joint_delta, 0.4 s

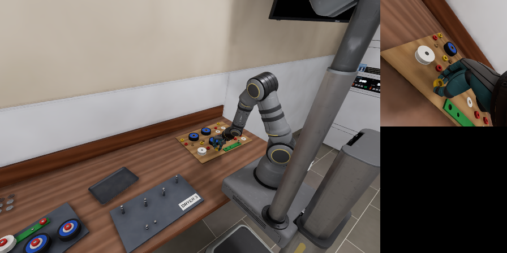R joints -29 23 -35 142 144 23 -142, 416 -15 873, 0 0 -100, 100 2 0, 17, tips 12 21 104, 18 51 105, 3 51 105. Torso joints 585. Base. Camera -183 633 1540, 69 -51 -51, -58 -81 3

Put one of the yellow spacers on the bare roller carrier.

R192440389500541395552484t501511498i499492498m500497499 B500500500
